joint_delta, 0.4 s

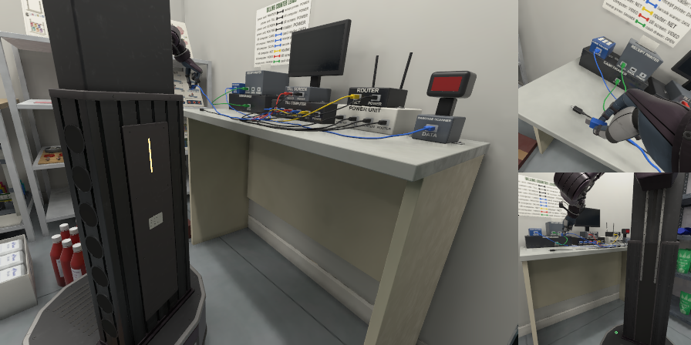R joints 53 8 127 132 -14 -69 -26, 78 -485 962, 22 -13 -97, -54 -84 -1, 0, tips 14 31 105, 15 49 106, 6 37 53, -9 36 47, -19 35 43. Torso joints 815. Base. Camera -623 416 939, 36 -88 -31, -92 -39 6

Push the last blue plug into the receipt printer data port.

R488588483447477491531500t502515495i501485494m500500500r500500500l500500500 B500500500
